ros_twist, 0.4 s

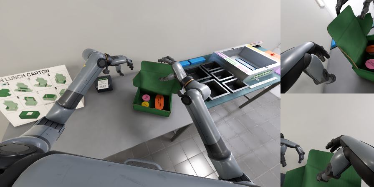R 579 -41 1086, 46 74 -49, 65 10 76, 80, tips 17 -2 123, 28 95 125, 6 95 125, -17 95 121. L 620 170 1024, 23 -23 -95, -69 65 -32, 54, tips 17 -12 124, 27 -82 125, 6 -82 125, -16 -82 121. Base. Head 8 52. Camera 125 11 1445, 61 9 -79, 14 -99 0

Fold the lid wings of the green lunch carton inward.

right_twist: {linear: {x: -0.098, y: 0.009, z: -0.034}, angular: {x: 0.00, y: 0.00, z: 0.00}}
right_gripper: {position: 0.080}
right_thumb: {thumb_x: 0.000, thumb_y: 0.000, thumb_z: 0.000}
right_index: {index_x: 0.000, index_y: 0.000, index_z: 0.000}
right_middle: {middle_x: 0.000, middle_y: 0.000, middle_z: 0.000}
right_ring: {ring_x: 0.000, ring_y: 0.000, ring_z: 0.000}
left_twist: {linear: {x: 0.000, y: 0.000, z: 0.000}, angular: {x: 0.00, y: 0.00, z: 0.00}}
left_gripper: {position: 0.054}
left_thumb: {thumb_x: 0.000, thumb_y: 0.000, thumb_z: 0.000}
left_index: {index_x: 0.000, index_y: 0.000, index_z: 0.000}
left_middle: {middle_x: 0.000, middle_y: 0.000, middle_z: 0.000}
left_ring: {ring_x: 0.000, ring_y: 0.000, ring_z: 0.000}
cmd_vel: {linear: {x: 0.000, y: 0.000}, angular: {z: 0.000}}
head: {pan: 0.00, tilt: 0.00}
